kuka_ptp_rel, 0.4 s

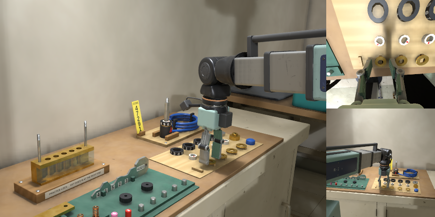R joints 24 81 89 84 0 -81 -21, 622 -249 28, 0 0 -100, -5 -100 0, 45. Torso joints 600. Base. Camera 159 579 412, 58 -77 -27, -79 -61 4

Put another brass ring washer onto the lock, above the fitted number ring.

PTP_REL {A1 0.00, A2 -0.10, A3 0.2, A4 0.1, A5 0.00, A6 0.10, A7 0.00}
GRIP(22.9)
